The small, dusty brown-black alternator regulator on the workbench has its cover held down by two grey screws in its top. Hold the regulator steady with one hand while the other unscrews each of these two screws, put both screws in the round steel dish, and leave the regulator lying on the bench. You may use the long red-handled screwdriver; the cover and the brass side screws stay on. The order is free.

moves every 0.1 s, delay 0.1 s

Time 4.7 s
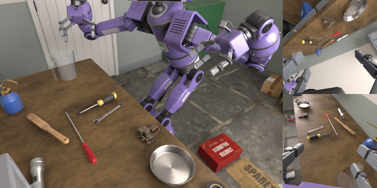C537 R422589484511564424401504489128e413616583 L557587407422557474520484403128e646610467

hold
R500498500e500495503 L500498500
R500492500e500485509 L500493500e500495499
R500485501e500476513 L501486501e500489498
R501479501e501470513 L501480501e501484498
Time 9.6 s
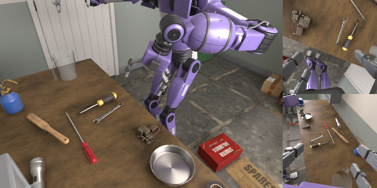C537 R422553484511563424401504489128e420563599 L503607407467593515408465519128e605563418

L510520487490519492500e489480494
L513518486492517492500e492482496
L515515485493516492500e494483497
L516513485493514492500e496485498
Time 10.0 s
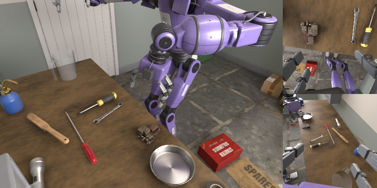C537 R422552484511563423401504489128e420563599 L508616402484598509415482549128e601554415

L515510486494512493500e495486498
L513507487495511494500e497487499
L513507489497509495500e499490500
L511503490497506496500e499492500
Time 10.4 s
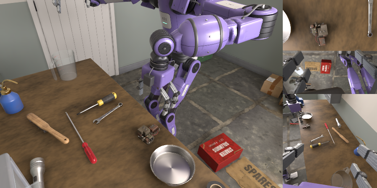C537 R422553483511563424401504489128e420563599 L515621396495600503425495566128e599548414

L509503493498504496500e500495500
L506503496499503497500e500496500
L502499497499502499500
hold
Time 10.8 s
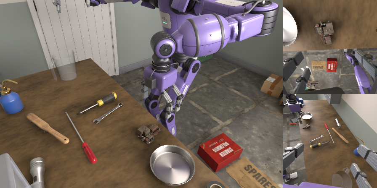C537 R422552483511563423401504488128e420563599 L518622392500600500429500570128e598545414

hold
L500502500500500500493
L500506500500500500477
L500510500
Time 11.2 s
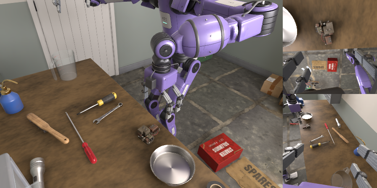C537 R422553484511563424401504488128e420563599 L518622393500600500429500571128e598546414

L500512500500499500460
L500515500500499500460
L500516500500500500460
L499516500500500500465
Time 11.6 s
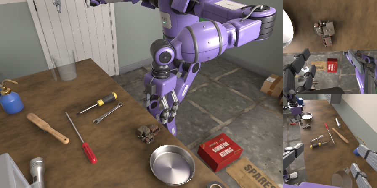C537 R422553484511563424401504489128e420563599 L518629393500600500429500570090e598549414

L499516500500500501470
L500515500
L501513500499500500488
L500510501
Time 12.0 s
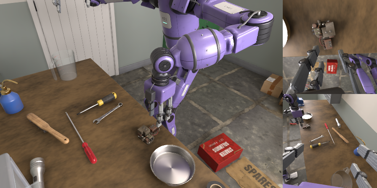C537 R422553483511563424401504489128e420563599 L518635392500600500429500570048e597553413

L499506501
hold
hold
L501500500
hold
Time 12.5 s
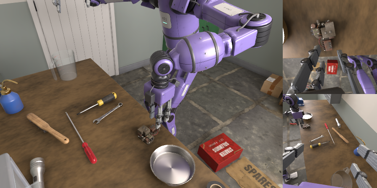C537 R422553483511563424401504489128e420563599 L518638393500600500429500570043e597555413

L500501499
L499506497
L498513495
L498516496
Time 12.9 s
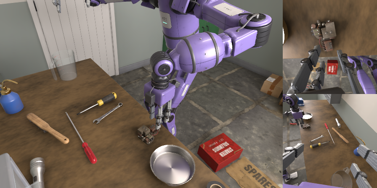C537 R422553484511563424401504489128e420563599 L518639392500600500429500570043e597556413

L499516498
L500513499
L500510500
hold
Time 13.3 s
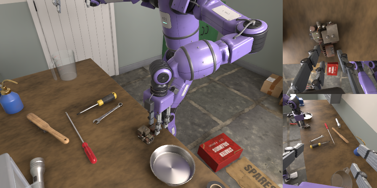C537 R422553483511563424401504489128e420563599 L517646391500600500429500570043e595560413

hold
L500503500501500500460
L500503500501500500460
L500503501501500500460
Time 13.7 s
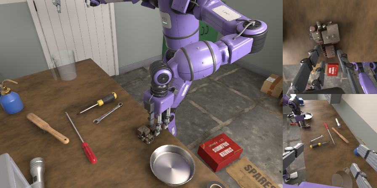C537 R422553484511563424401504489128e420563599 L517646391500600499429500570043e595561413

hold
L500503501501500499490
L500504501502500499490
L500504501501500500490
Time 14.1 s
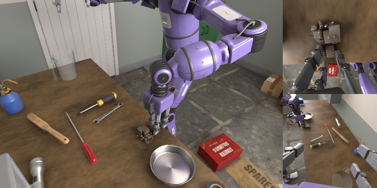C537 R422553484511563424401504489128e420563599 L517646391500600499428501570030e595561413

L500504501501500500490
hold
hold
hold
